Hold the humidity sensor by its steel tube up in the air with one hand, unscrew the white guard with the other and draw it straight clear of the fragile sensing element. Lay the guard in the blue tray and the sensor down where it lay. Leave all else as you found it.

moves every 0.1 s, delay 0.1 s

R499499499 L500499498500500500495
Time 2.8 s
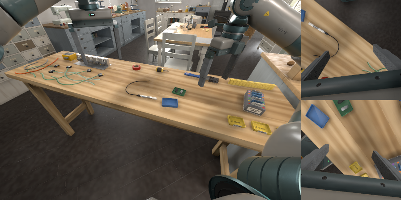C542 R570571359500600500591500540128e636542323 L452554374500600500409500460128e413517304

L506501498500499500500
L515504498500497500492e510496501
R500499498 L528509499500494500500e516493500
L539512499501491499489e522490503
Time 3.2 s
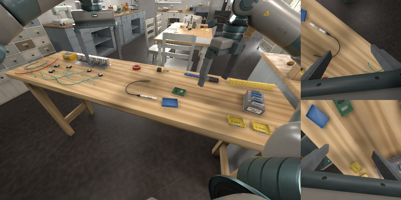C542 R570571359500600500591500540128e636542323 L456555374500600499410499457115e416515305

L546517499501487499500e526496506
L550521499500484499490
L549524499500481500500
L546525499500479500491
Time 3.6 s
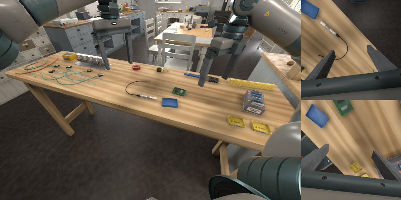C542 R570571359500600500591500540128e636542323 L472562374500600500419500442094e424515307

L541526498500478500500
L536527498501478499491
L531528498501478499500
L527529499501479499490
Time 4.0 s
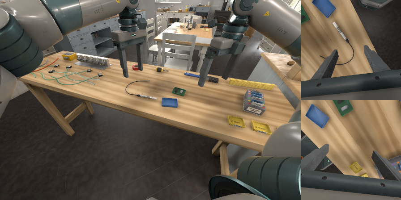C542 R569571359500600500591500540128e636542323 L485571374500600500436500423076e431519309

L524531499500479500500
L522534499500479500500
L518535498500480500500
L513536499500481499500
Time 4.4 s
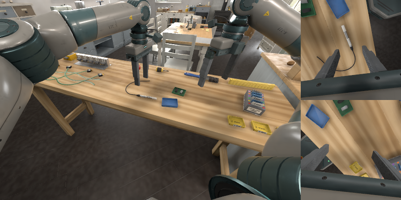C542 R570571359500600500591500540128e636542323 L494584374499600500459499409066e436524311

L508533498500485499500
L504528499501489500500
L501519498501494500500
L500510498
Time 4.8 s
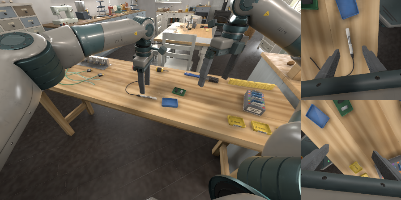C542 R569571359500600500591500540128e636542323 L495593374500600500471500404066e436529313

hold
L500500499
hold
hold
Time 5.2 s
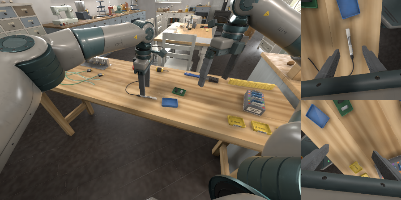C542 R570571359500600500591500540128e636542323 L495594374500600500471500404066e435529313

L500506499500500500480
L500513500500499500461
L500521500
L499525500
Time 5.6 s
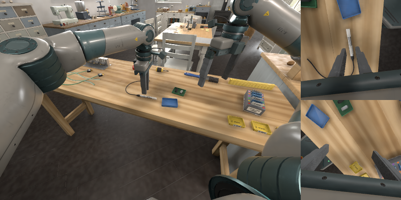C542 R570571359500600500591500540128e636542323 L495599374500600500472500404027e435532313

L499524499
L499520499
L500514499
L499508499
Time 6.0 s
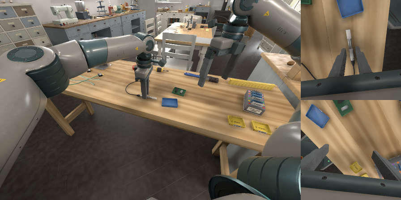C542 R569571359500600500591500540128e636542323 L495605374500600500472500404027e435536314

hold
hold
hold
L500499498500500500473
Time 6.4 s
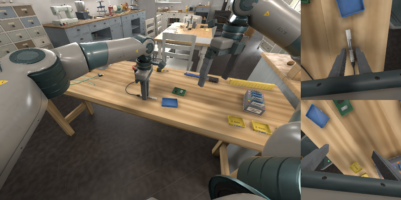C542 R569571359500600500591500540128e636542323 L495606375500600500472500404027e434536314

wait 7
L499498498
hold
L499497498
L499498498
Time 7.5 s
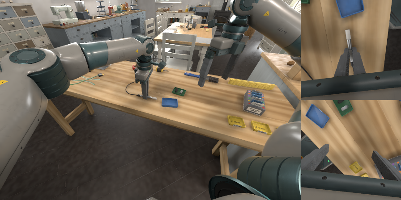C542 R570571359500600500591500540128e636542323 L495606374500600500472500404010e434536314

hold
hold
R493496501499503499494 L500495498
R486493503497507498486e486489514 L500491498
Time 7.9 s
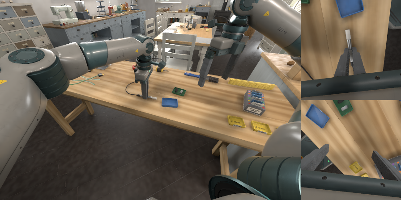C542 R569571359500600500592500540122e636542324 L495606374500600500472500404010e434536314

R479491505495512498500e480484519 L499486499
R476490506493515497492e477479520 L499482499
R475490506492518498500 L499479498500500499500
R475490505491520498494 L500478498499499497500
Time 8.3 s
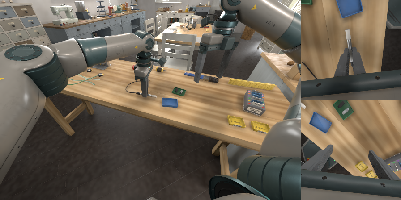C542 R561568362502600490598500522100e629535330 L495600374500600500472500404010e435533314

R476491504491521498500e477484517 L500479498499498495500
R476492503490521499493e480482513 L500481498498498494500
R477493502490521499500e483481509 L500483498498497494500
R479493502491521500494e485480506 L500485498498497493500
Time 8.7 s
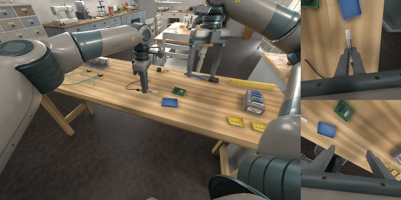C542 R554566363500598480600500500093e622529335 L495594374506600498474500403010e433531313

R480494502491521501500 L501487498499497493500
R481494502491521502495 L501488498499497493500
R480494502490521502500 L501489498499497493500
R481495502490521503494 L500490498499497493500
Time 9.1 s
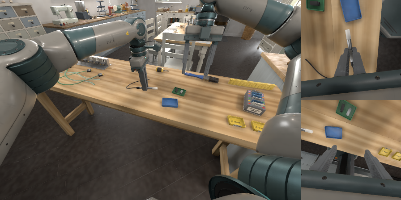C542 R547564365492594468596500473076e618526337 L496590374515599497478500402010e429531313

R481495502491521503500 L500490498498497492500
R481496501491522504495 L501490498498497492500
R481495501491522505500 L501491498499497492500
R482496502492521505494e503504499 L500492498499496493500
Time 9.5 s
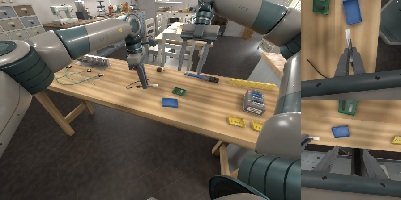C542 R541563366478590462586500450065e617526338 L496587374524597496482500402010e426532312

R482496502492521506500e504503498 L500492498499496493500
R482496502492521506495 L501491498499497493500
R482496502492521507500 L500491498499497493500
R482496503493521507494 L500492499499497492500
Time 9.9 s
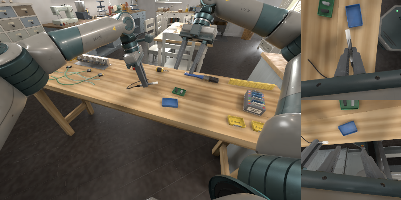C542 R536562367465585461574500433060e619528337 L497585374531595495485500401010e422533312

R482497503493521508500 L500492498499497492500
R482498503494521508494 L500493498499497492500
R482498503494521509500 L500493498499497493500
R483498503495522509493 L500493499500497493500
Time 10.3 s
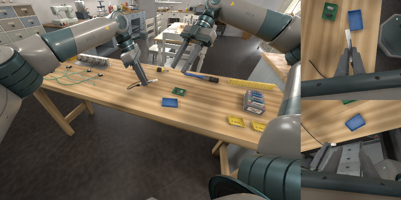C542 R530562368448578465555500417048e623531334 L497583373539592495489500401010e417535311

R483498504495522509500 L500492498500497493500
R483498504496521509494 L499492498500497493500
R483498505497521510500e517511486 L499493498499497492500
R482499505497521510500 L499493499499497492500
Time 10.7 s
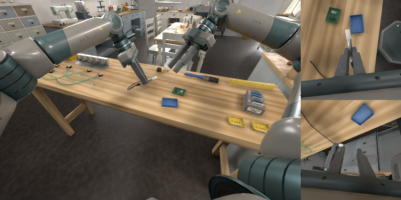C542 R523562371432570478530500405035e629536330 L497581373548588496493500400010e413537310

R483500505498522510500 L499493499500496492500
R483502505498521510500 L499493499500496493500
R484502504499519510500 L499494498500497494500
R485502503500516509500 L498494498500498494500
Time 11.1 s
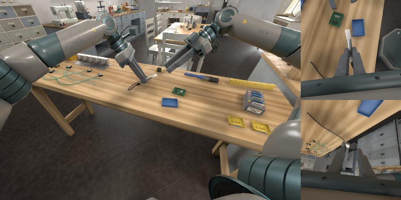C542 R518563372422562493509500400035e635540325 L497579374554584498497500400010e408540309

R486503502500511506500
R487504500500507504500 L499497498500499497500
R491503499 L499498499500499498500
hold
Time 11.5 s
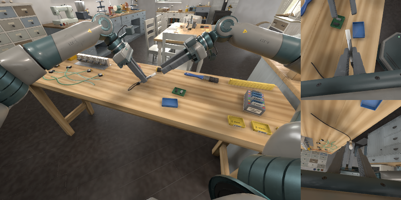C542 R514564374418557501498500400035e636542323 L496578374557582499498500400010e406541309

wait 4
R499498498
hold
hold
R493501498494505500486
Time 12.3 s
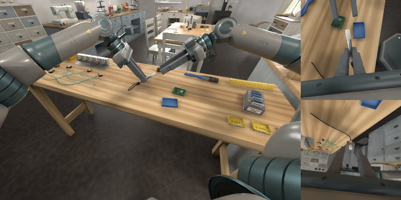C542 R514564373418557501498499400035e637542323 L496578374558582499498500400010e406541309

R487504498488509500500
R484507498484512500500
R484509499483512500500
R486509499483512500500
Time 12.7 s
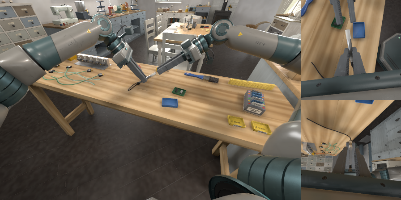C542 R509566373418557502487484402021e635541325 L496578374558582499498500400010e406541309

R487508499480514500500e491492508
R491505498471520500500e494492505
R494502498461528500500e495491503
R497500498454533500500e497492501
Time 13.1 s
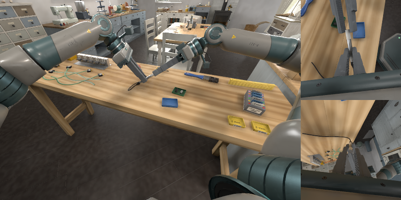C542 R506569373418558501463450422021e633538327 L496578374558582499498500400010e406541308

R498500499451535500500
R498500499450536500500
R497500499449536500500
R497500498449536500500e498490500
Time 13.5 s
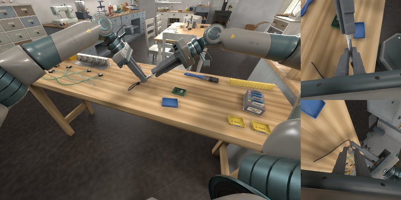C542 R505569373418558501443420482021e632536327 L496578374558582499498500400010e406541309

R498500498449536500500
R498500498449536500500e498495501
R498500499449536500500
R498501499449536500500e497499503
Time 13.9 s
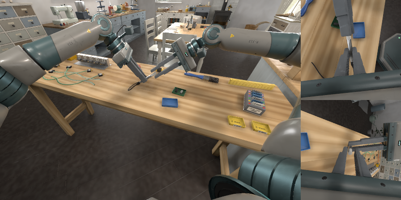C542 R505570373418558501451430552021e632534327 L496578374558582499498500400010e406541309

R498500499449536500500
R498500498450536500500e499502502
R497500498452535500500
R498501498462528500500
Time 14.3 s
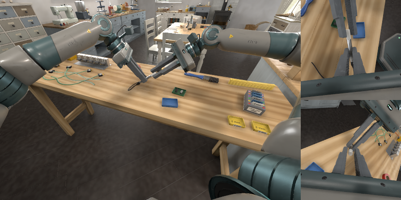C542 R504570373418558502479468592021e632534327 L496578374558582499498500400010e406541309

R498500499474519500500
R498499499486509500500
R499499499494504500500
hold
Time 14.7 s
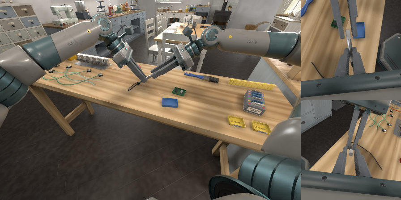C542 R504570373418558501495491599021e631533327 L496578374558582499498500400010e406541309

R499499498500500500479
hold
hold
hold
R499499498503498500500
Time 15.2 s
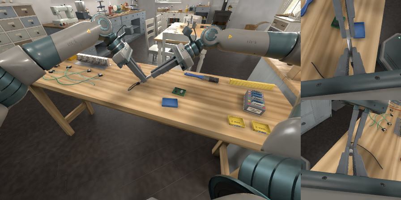C542 R504570373418558502495491599011e631533327 L496578374558582499498500400010e406541309

R500499498519487500500
R500499498537474500500
R500499498551464500500
R500499499557460500500
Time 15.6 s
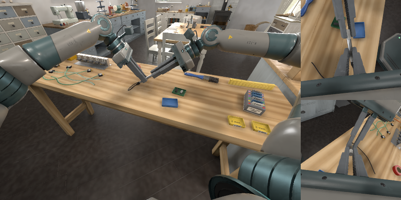C542 R504570373418558502468452582011e631535328 L496578374558582499498500400010e406541309

R499499499558459500500
R499498499559459500500e499508503
R499498499559459500500
R499498498559459500500
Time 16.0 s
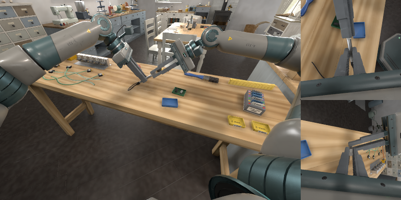C542 R504570373418558502444420523011e632538328 L496578374558582499498500400010e406541308

R499498498559459499500
R499498499559458500500
R499498499559458500500
R499498499558458500500e498505503
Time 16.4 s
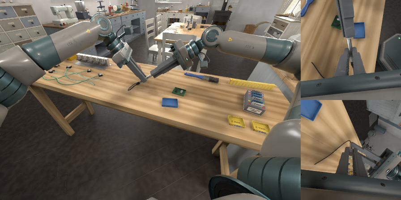C542 R504571373418558502452434443011e632542329 L496578374558581499498500400010e406541308

R499498499558459500500
R499498498559459500500
R499498498559459500500
R499498498559458500500
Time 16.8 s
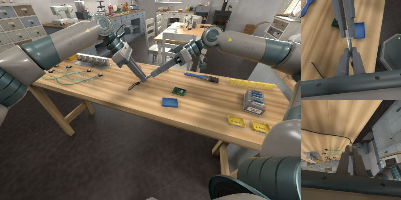C542 R504570373418558502497499400011e632543329 L496578373558581499498500400010e406541308

R499498498558458499500
R499498498559458499500e498505503
R499498498558458500500
R499498498558458500500
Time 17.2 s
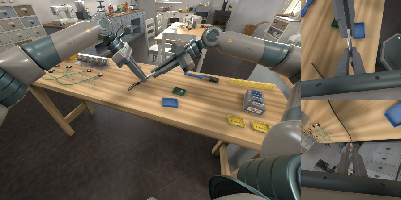C542 R504570374418558502541560431011e631546330 L496578373558581499498500400010e406541308

R499498498558458500500
R499498498559459500500e498503502
R499498498559459500500
R500497497558459500500
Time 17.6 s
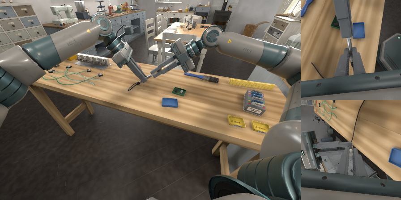C542 R504570374418558502558581507011e631547330 L496578373558582499497500400010e406541308

R501497497551464500500
R501497498541471500500
R501497498526482500500
R500498498513491500500
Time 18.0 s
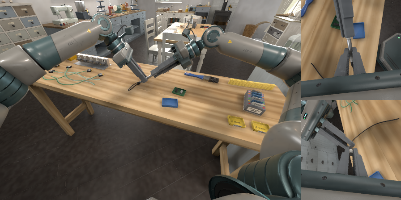C542 R505570374418558502549567556011e631549330 L497578373558582499498500400010e406541309

R500498498
hold
hold
hold
R500498498500500500510
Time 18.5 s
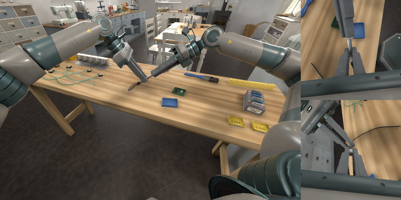C542 R505570374418558502547565560011e631549330 L497578373558582499497500400010e406541309

hold
hold
hold
R499499499496503500500
R499501499490507500500
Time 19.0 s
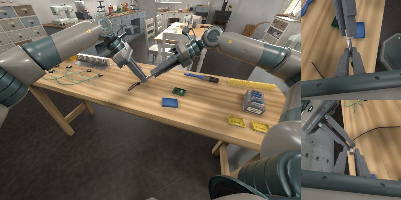C542 R505570373418558502548565559021e631549330 L496578374558582499498500400010e406541309

R498501499478516500500
R499501499463526501500
R499500499451535501500e499494500
R500499499444539501500
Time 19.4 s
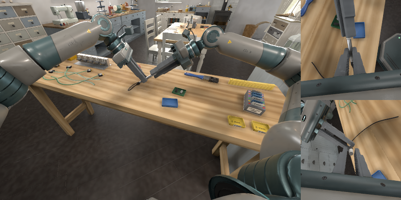C542 R504571374418558502557580519021e631549330 L496578374558582499498500400010e406541309

R499498499442541501500
R499498498442541500500
R499499498442541500500
R500499498442541500500e499493500
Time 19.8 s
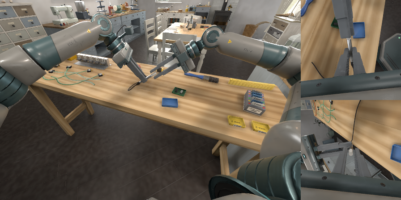C542 R504570374418558502549571449021e631547330 L496578374558582499498500400010e406541309

R500499499441541501500
R500498499441542501500
R499499499441542501500
R499499498442541500500e500491499
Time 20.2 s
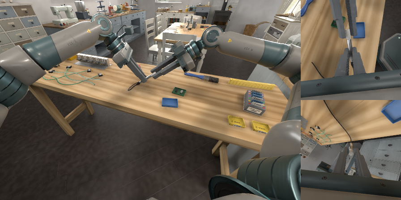C542 R504570374418558501510517402021e632545329 L496578374558582499498500400010e406541309

R499499498442541500500
R500499498442541500500
R500499499442542500500
R500499499442542500500
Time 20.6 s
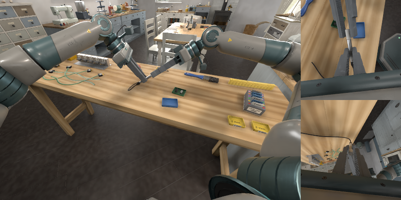C542 R504571373418558501465452419021e632542329 L496578374558582499498500400010e406541309

R499498499442542501500
R499499498441541501500e499491499
R499498498441541501500
R500498499441541500500
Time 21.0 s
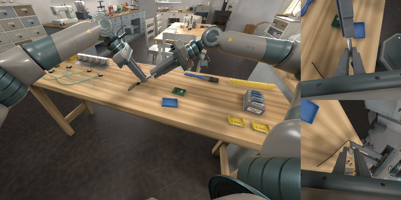C542 R504571373418557501443419490021e632539328 L496578374558582499498500400010e406541309

R500498499442541500500
R500499499442541500500
R499499498442541500500
R499499498441541500500e498487499
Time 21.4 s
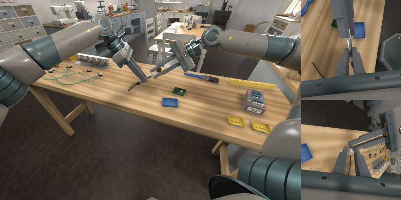C542 R504570374418557502462444574021e632537328 L496578374558582499498500400010e406541309

R499499498449536500500
R500499499463526500500
R500499498478516500500
hold
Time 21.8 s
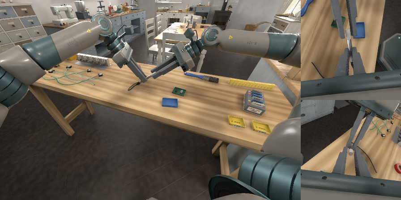C542 R504571374418557501491485598021e632534327 L496578374558582499498500400010e406541309

hold
hold
R499499499500500500479
hold
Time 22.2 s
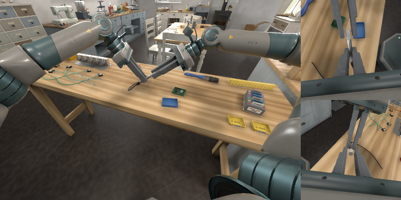C542 R504570374418557502496491599011e632533327 L496578374558582499498500400010e406541309

hold
hold
R500499498510493499500
R500499498529480499500
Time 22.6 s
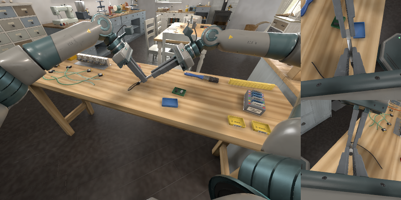C542 R504570374418558502491485598011e631533327 L496578374558582499498500400010e406541309

R500499499545468499500
R500499499554462500500
R500499499557460500500
R500499499559459500500e499508503
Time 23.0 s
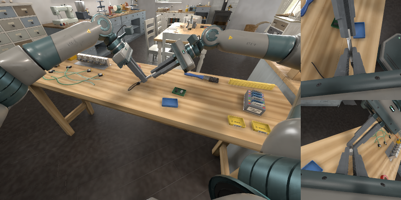C542 R504570374418557501459440568011e632537328 L496578374558582499498500400010e406541309

R499498498559459499500
R499498498559459499500
R499499498559459500500
R500499499559459500500
